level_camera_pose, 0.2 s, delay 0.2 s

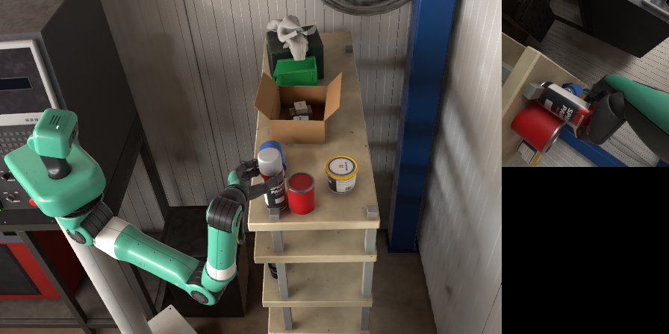R -63 980 1020, 78 23 58, -62 19 76, 59, tips 20 25 153, 30 106 155, 6 103 155. Camera 1116, -8 68 73, 99 12 0
R484745505578523558438519576059t500500500i500500500m500500500

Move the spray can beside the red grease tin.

R484745505578524558438519576064t502498500i500503500m500503500
